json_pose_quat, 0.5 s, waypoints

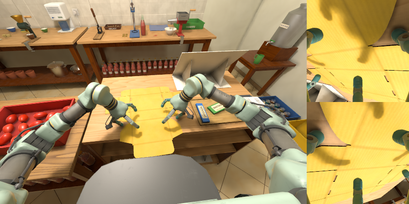R 487 -130 890, 4 42 -90, 9 90 43, 110, tips 0 -62 146, 55 32 147, -55 32 147. L 470 80 890, 4 -42 -91, -9 90 -42, 110, tips 0 62 146, 55 -32 147, -55 -32 147. Base. Camera 103 -8 1416, 68 -6 -73, -9 -100 0
{"right": {"position": [0.487, -0.130, 0.890], "rotation": [0.012, 0.047, 0.975, 0.218], "gripper": 0.110, "thumb": [0.000, -0.062, 0.146], "index": [0.055, 0.032, 0.147], "middle": [-0.055, 0.032, 0.147]}, "left": {"position": [0.470, 0.080, 0.890], "rotation": [0.012, -0.050, 0.975, -0.217], "gripper": 0.110, "thumb": [0.000, 0.062, 0.146], "index": [0.055, -0.032, 0.147], "middle": [-0.055, -0.032, 0.147]}, "base": [0.000, 0.000, 0.000]}

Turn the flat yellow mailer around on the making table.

{"right": {"position": [0.490, -0.118, 0.890], "rotation": [0.011, 0.046, 0.973, 0.224], "gripper": 0.111, "thumb": [0.000, -0.065, 0.147], "index": [0.055, 0.032, 0.146], "middle": [-0.055, 0.032, 0.146]}, "left": {"position": [0.474, 0.069, 0.889], "rotation": [0.011, -0.049, 0.973, -0.223], "gripper": 0.112, "thumb": [0.000, 0.065, 0.147], "index": [0.055, -0.032, 0.146]}}
